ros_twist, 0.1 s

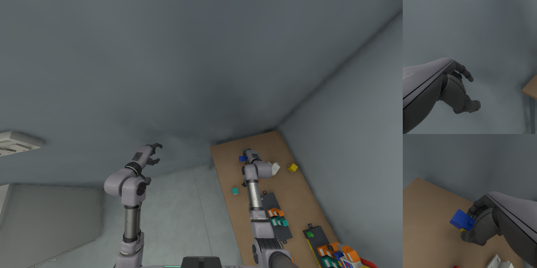R 429 -292 103, 0 0 -100, 100 -4 0, 32, tips 15 22 124, 23 70 125, 5 69 125, -12 41 59, -27 38 54. L 403 214 329, 30 -29 -91, -94 7 -33, 31, tips 15 -14 125, 23 -78 126, 5 -44 74, -11 -40 66, -27 -38 60. Base. Head 0 66. Camera 219 0 980, 41 0 -91, 0 -100 0

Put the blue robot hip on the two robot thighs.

right_twist: {linear: {x: -0.129, y: -0.133, z: 0.100}, angular: {x: 0.02, y: 0.00, z: -1.17}}
right_gripper: {position: 0.018}
right_thumb: {thumb_x: 0.000, thumb_y: 0.000, thumb_z: 0.000}
right_index: {index_x: 0.000, index_y: 0.000, index_z: 0.000}
right_middle: {middle_x: 0.000, middle_y: 0.000, middle_z: 0.000}
right_ring: {ring_x: 0.000, ring_y: 0.000, ring_z: 0.000}
right_little: {little_x: 0.000, little_y: 0.000, little_z: 0.000}
left_twist: {linear: {x: 0.000, y: 0.000, z: 0.000}, angular: {x: 0.00, y: 0.00, z: 0.00}}
left_gripper: {position: 0.032}
left_thumb: {thumb_x: 0.000, thumb_y: 0.000, thumb_z: 0.000}
left_index: {index_x: 0.000, index_y: 0.000, index_z: 0.000}
left_middle: {middle_x: 0.000, middle_y: 0.000, middle_z: 0.000}
left_ring: {ring_x: 0.000, ring_y: 0.000, ring_z: 0.000}
left_little: {little_x: 0.000, little_y: 0.000, little_z: 0.000}
cmd_vel: {linear: {x: 0.000, y: 0.000}, angular: {z: 0.00}}
head: {pan: 0.00, tilt: 0.00}
